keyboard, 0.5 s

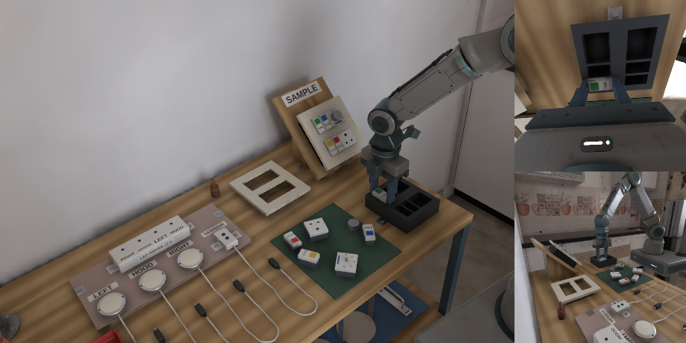R 236 833 957, 1 100 0, 60 0 -80, 44. Base. Camera 886, -6 61 79, 100 9 0

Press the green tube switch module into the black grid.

> d1 r12 z13
